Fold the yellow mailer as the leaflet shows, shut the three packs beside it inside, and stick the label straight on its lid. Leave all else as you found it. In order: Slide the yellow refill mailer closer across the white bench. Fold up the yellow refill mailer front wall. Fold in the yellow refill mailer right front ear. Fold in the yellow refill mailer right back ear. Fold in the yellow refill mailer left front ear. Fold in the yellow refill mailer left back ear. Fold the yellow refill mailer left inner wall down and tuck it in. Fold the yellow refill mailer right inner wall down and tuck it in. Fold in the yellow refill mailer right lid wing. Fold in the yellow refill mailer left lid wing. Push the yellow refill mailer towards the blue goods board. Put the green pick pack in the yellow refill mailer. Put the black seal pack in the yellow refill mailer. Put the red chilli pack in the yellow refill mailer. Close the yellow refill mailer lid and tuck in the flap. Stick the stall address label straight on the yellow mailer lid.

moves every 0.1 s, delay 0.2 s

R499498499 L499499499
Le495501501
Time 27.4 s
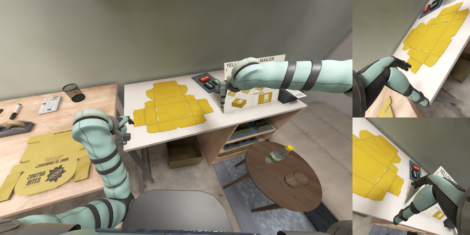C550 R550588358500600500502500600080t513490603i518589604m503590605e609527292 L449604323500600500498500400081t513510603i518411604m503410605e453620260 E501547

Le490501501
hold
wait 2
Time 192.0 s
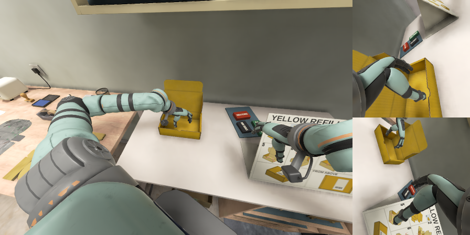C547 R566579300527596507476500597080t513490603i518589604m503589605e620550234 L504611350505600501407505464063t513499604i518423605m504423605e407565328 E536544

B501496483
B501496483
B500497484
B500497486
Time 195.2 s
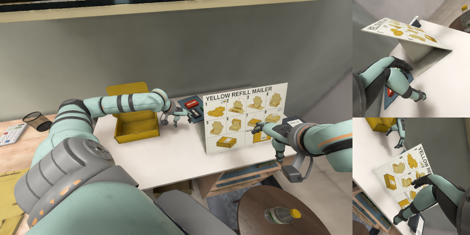C547 R566579300527596507476500597080t513490603i518589604m503589605e621550234 L504611350505600502407505464063t513499604i518423605m504423605e408567328 E536544

Le516547483
Le520547482
Le525545482
Le522532486
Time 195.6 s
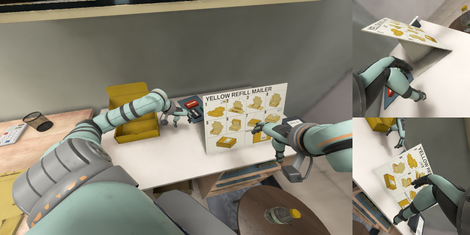C547 R566579300527596507476500597080t513490603i518589604m503589605e621550234 L504611350505600501407506464063t513499604i518423605m504423605e412586322 E536544

hold
hold
hold
L504501516500498500500
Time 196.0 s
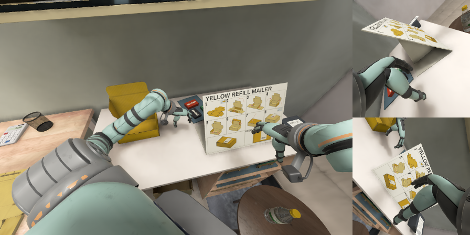C547 R566579300527596507476500597080t513490603i518589604m503589605e621550234 L504611350505600501407505464063t513499605i518423605m504423605e419600316 E536544

L509504535501497500500e520502511
L512506544501496499500e526503513
L514506547501495499500e527500514
L516506545501496499500e529498515
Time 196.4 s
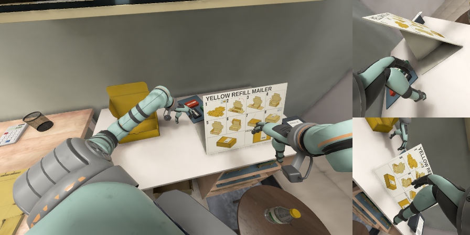C547 R566579300527596507476500597080t513490603i518589604m503589605e621550234 L507613360505600502408505462063t513499605i518423605m504423605e423600319 E536544

L518506540502497499500t500499500e531498515
L523507533502498500500t500495500i500503500m500502500e533498514
L529507527t500499500i499500500m500500499e537496513
L536507525502499500500i500501500m500501500
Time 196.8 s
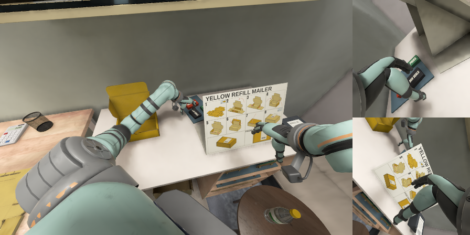C547 R566579300527596507476500597080t513490603i518589604m503589605e621550234 L514617379506600502410507457063t513498604i518423605m504423605e435599325 E536544

L542507523503499500500i500499500
L545507521
L545507520502500501500
L542507519503500501500
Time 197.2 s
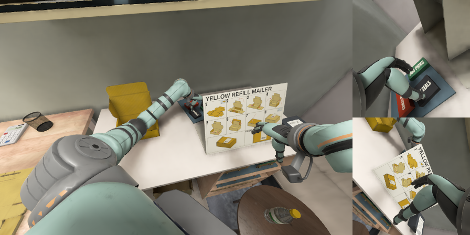C547 R566579300527596507476500597080t513490603i518589604m503589605e621550234 L531621390506600504410507456061t513497605i518424605m504424605e453596330 E536544

L536505517
L522502509
L507499502
hold
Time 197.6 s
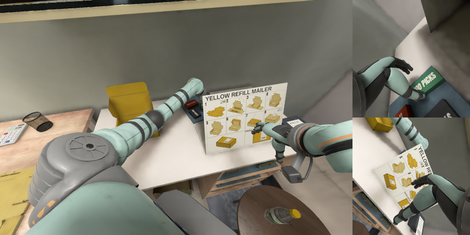C547 R565579299527596507476500597080t513490603i518589604m503589605e620550233 L547624398504600505410506457061t513497605i518424605m504424605e472588334 E536544

hold
L495504496501504500500
L492509494500508500500
L494508495
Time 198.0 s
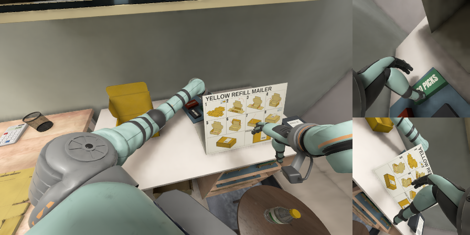C547 R566579299527596507476500597080t513490603i518589604m503589605e620550234 L548625398505600506410507457061t513497605i518424605m504424605e474587334 E536544

L498505498500502500500t500497500i500502500m500503500
L499508499m500501500
L500511499t500492500i500505500m500502500
L500513498t500499500i500501500
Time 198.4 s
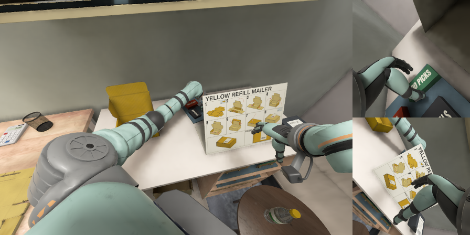C547 R566579299527596507476500597080t513490603i518589604m503589605e620550233 L546629397505600506407507464059t513496605i518425605m504425605e473589333 E536544

L500513498i500501500
L499508499
hold
hold
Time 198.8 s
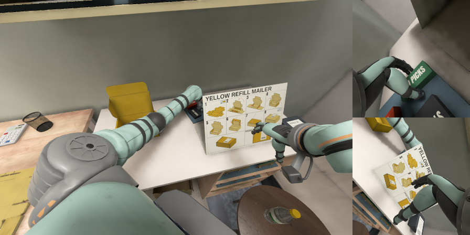C547 R565579299527596507476500597080t513490603i518589604m503589605e620550234 L546635397505600506407507464054t513494605i518427605m504426605e474589332 E536544

Lt500498500i500502500m500503500
Lt500495500i500505500m500505500
Lm500505500
Lt500496500i500505500m500505500
Lt500496500i500505500m500505500
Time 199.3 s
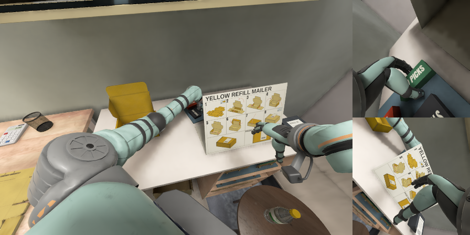C547 R565579299527596507476500597080t513490603i518589604m503589605e620550234 L546636397505600506407507464049t513492605i518430605m504430605e474589332 E536544

Lt500496500i500505500m500505500
Lt500496500i500505500m500505500
Lt500500499i500501500m500501500
Lt500495499i500502499m500501499
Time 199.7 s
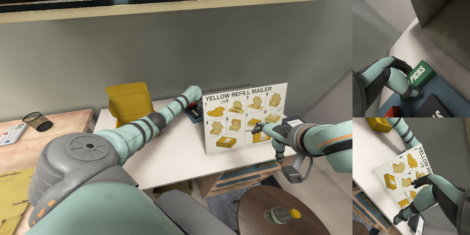C547 R565579299527596507476500597080t513490603i518589604m503589605e620550234 L546636397505600506407507464041t513488605i517435606m504435606e474589332 E536544

Lt501490499i500505499m500502499
Lt501488499i500507499m500503499
hold
Lt500489499i500508499m500505499
hold
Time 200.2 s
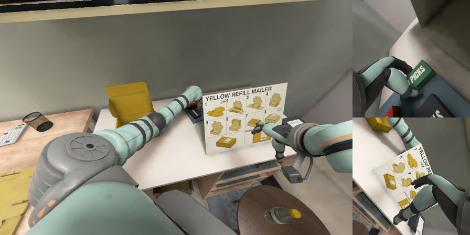C547 R565579299527596507476500597080t513490603i518589604m503589605e620550233 L546636397505600506407507464039t513487604i518436605m504435605e474589332 E536544

hold
L499495498
L499491498
L499486499
L499481499
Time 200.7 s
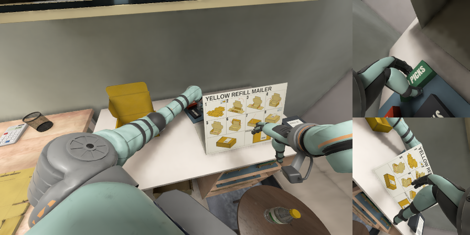C547 R565579299527596507476500597080t513490603i518589604m503589605e620550234 L546635397505600506407507464038t513487605i518437605m504436605e474590332 E536544

L500476498
L500475498
L499484499
L499493499
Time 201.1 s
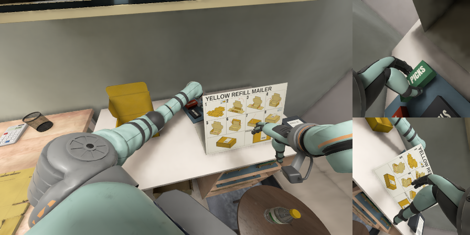C547 R565579299527596507476500597080t513490603i518589604m503589605e620550233 L546628397505600506407507464038t513487605i518437605m504436605e473589333 E536544

hold
hold
L483490490
L466482481
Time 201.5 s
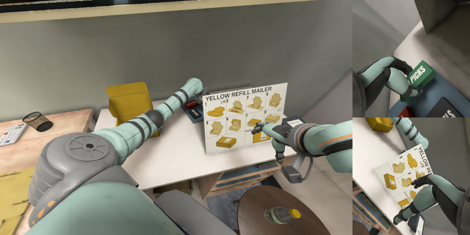C547 R565579299527596507476500597080t513490603i518589604m503589605e620550234 L546624397505600506407507464038t513487605i518437605m504436605e472588334 E536544

L456480476
L453482474
L453486470
L455491467e453512484
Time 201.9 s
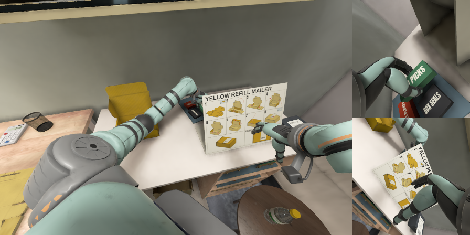C547 R565579299527596507476500597080t513490603i518589604m503589605e620550233 L534619391505600507407507463038t513487605i518437605m504436605e458594332 E536544

L455493464499500500500e453511480
L454494462e451507477
L453496463e450502475
L451497466t502488498m500504499e451499472
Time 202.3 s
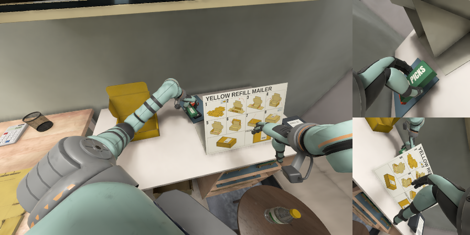C547 R566579299527596507476500597080t513490603i518589604m503589605e621550233 L514614377506600507407508463038t513487605i518437605m504436605e436599325 E536544

L448498470500498501500e453498468
L446499475500494501500e455496463
L445499478501491501500e459496458
L445499482501490501500e464495456
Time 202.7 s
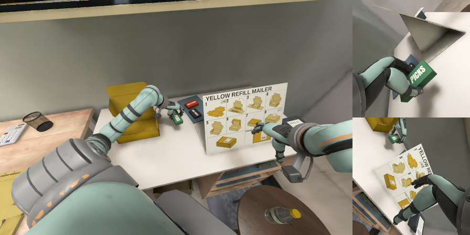C547 R566579300527596507476500597080t513490603i518589604m503589605e621550234 L493613363505600508408508462038t513487605i518437605m504436605e415600312 E536544

L444500492e471492462
L443500505499499501500e478490473
L447502519498502500500e486490489
L456505527498503500500e494492503
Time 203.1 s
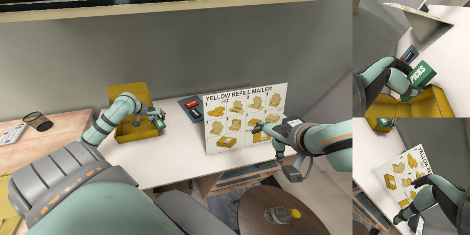C547 R566579300527596507476500597080t513490603i518589604m503589605e621550234 L469614357504599509413508452038t514487604i518437605m504436605e399598294 E536544

L474513520499502500500
L491522508t500489498
L498531501500500501500
L500535499
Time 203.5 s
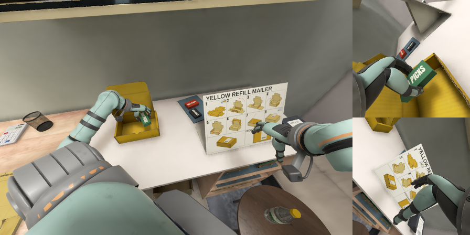C547 R566579300527596507476500597080t513490603i518589604m503589605e621550234 L451617366505600506411508455038t514487604i518437605m504436605e397595292 E536544

L500530499e514517492
L500521499e512513494
L500513499
L500508499t500491499i500505499m500502500
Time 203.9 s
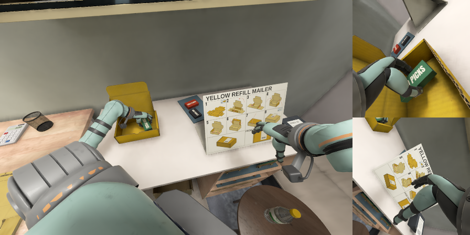C547 R566579300527596507476500597080t513490603i518589604m503589605e621550234 L450632367505600506411507455038t513487604i518437605m504436605e402602289 E536544

L501503498t500497500i500502500m500501500
L501499498t500501500i500499500m500499500
Lt500501500i500499500m500499500
Lt500502500i500498500m500498500
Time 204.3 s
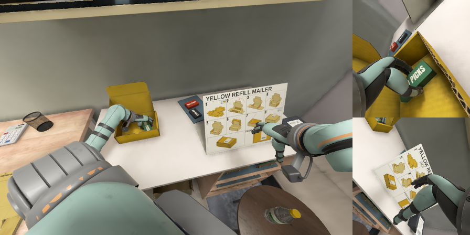C547 R566579300527596507476500597080t513490603i518589604m503589605e621550234 L450637367505600506411507455039t513487604i518436605m504436605e404605287 E536544

Lt500502500i500498500m500497500
Lt500506500i500494500m500494500
Li500493500m500493500
Lt500504500
hold
